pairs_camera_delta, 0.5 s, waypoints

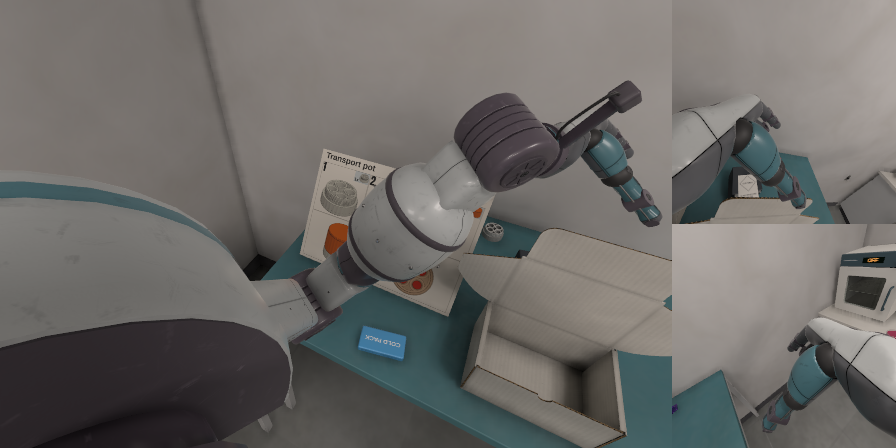R 956 289 62, -12 13 98, 98 -11 14, 85, tips 21 -14 152, 22 129 153, 9 54 93. L 418 -65 448, 83 53 17, -33 71 -62, 84, tips 21 14 152, 22 -127 153, 8 -55 93. Base. Head 52 43. Camera 684, 0 -73 -68

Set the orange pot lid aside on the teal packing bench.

R: position x=-1 y=-1 z=+0 rotation rx=+0.3 ry=+0.3 rz=+0.2 grip=-18 thumb thumb_x=+0 thumb_y=+11 thumb_z=+2 index index_x=-1 index_y=-10 index_z=+2 middle middle_x=-1 middle_y=+0 middle_z=+0 | L: position x=-67 y=-72 z=+76 rotation rx=+0.0 ry=+0.0 rz=+0.1 grip=-22 thumb thumb_x=+0 thumb_y=-13 thumb_z=+3 index index_x=+0 index_y=+20 index_z=+2 middle middle_x=+0 middle_y=+0 middle_z=-1 | base forward=+0 left=+0 turn_left=+0.0 | head pan=-0.1 tilt=+0.0
